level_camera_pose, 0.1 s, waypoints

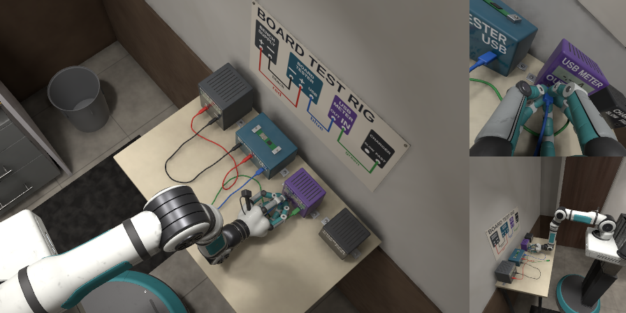R 124 1329 418, 74 31 60, 51 33 -80, 10, tips 0 -15 146, 12 -3 145, 8 11 145, -6 8 143, -9 -4 143. Base. Camera 1369, -1 92 39, 100 1 0
R531832355574531560551533420010t500500500i500500500m500500500r500500500l500500500 B500500500

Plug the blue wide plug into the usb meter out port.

R531832355574531560550533420000t500516490i482505488m488484487r511486488l515505489
